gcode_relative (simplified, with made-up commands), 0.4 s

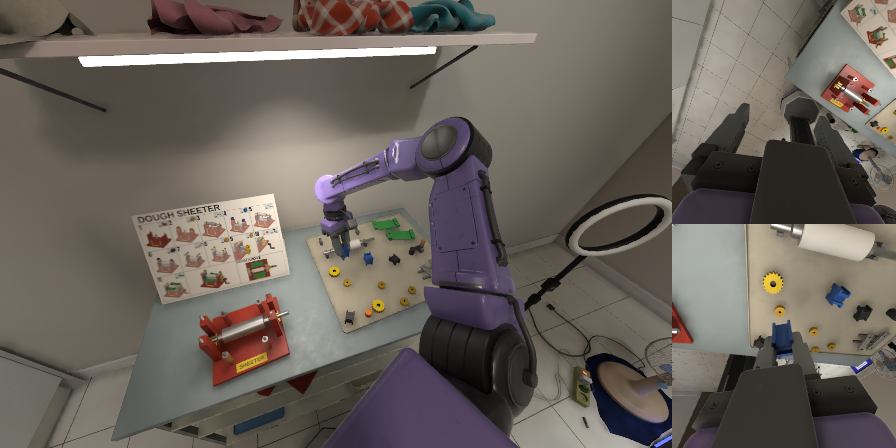R 463 -407 165, -25 0 -97, 0 -100 0, 25. L 549 300 475, 0 0 -100, 0 -100 0, 94. Base. Head -42 42. Camera 111 -57 718, 55 -50 -67, -67 -74 0

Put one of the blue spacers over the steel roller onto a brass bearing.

T1 G91 G1 X15.0 Y103.1 Z22.5 A-0.3 B-0.2 C-4.8 S15.4
